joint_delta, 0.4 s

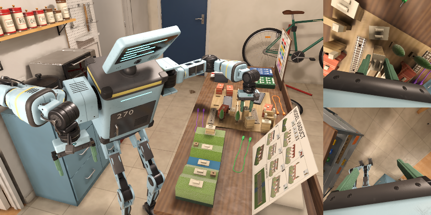R joints 9 122 26 116 119 -81 36, 411 -369 216, 0 0 -100, 0 -100 0, 110. L joints 107 98 -81 100 91 -90 -35, 354 604 84, -1 0 -100, -60 -80 1, 37. Torso joints 405. Base. Camera 1127 -441 788, -75 45 -48, 54 84 -5

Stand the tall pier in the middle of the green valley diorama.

L503500508500501489500463 B500500500
